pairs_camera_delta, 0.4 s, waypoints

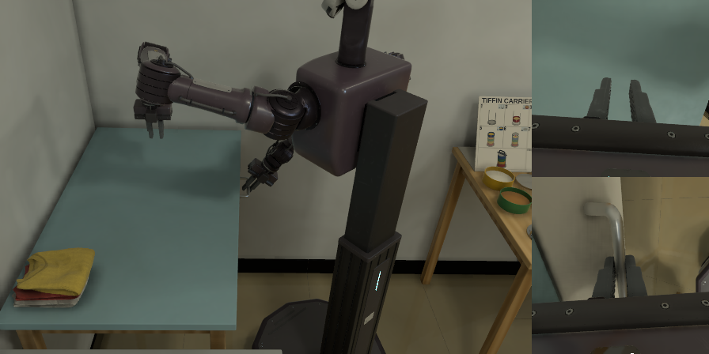R -72 44 1858, -64 64 42, 77 51 39, 12. L -356 -140 1574, -5 73 68, 100 2 5, 22. Base. Camera 1868, 4 -82 -57

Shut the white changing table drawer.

R: position x=-3 y=-1 z=-1 rotation rx=-0.1 ry=-0.2 rz=+0.3 grip=+15 | L: position x=+0 y=+0 z=-1 rotation rx=+0.1 ry=+0.0 rz=+0.0
